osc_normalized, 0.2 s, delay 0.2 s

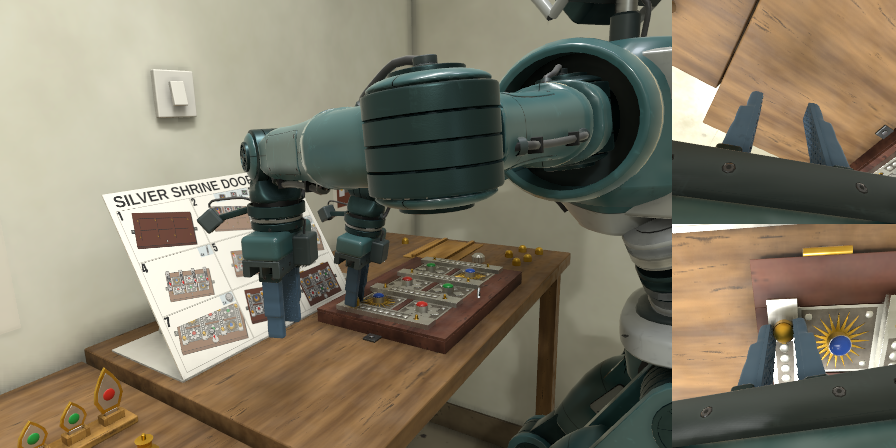R 399 162 51, 17 3 -98, 18 -98 0, 19. L 330 410 113, 0 0 -100, 34 -94 0, 40. Base. Camera -88 834 359, 60 -77 -21, -80 -60 -5

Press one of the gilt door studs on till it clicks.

[0.000, 0.000, 0.000, -0.002, 0.005, 0.001, 0.47, 0.002, 0.000, 0.001, 0.000, 0.000, 0.000, 0.27, 0.000, 0.000, 0.000]
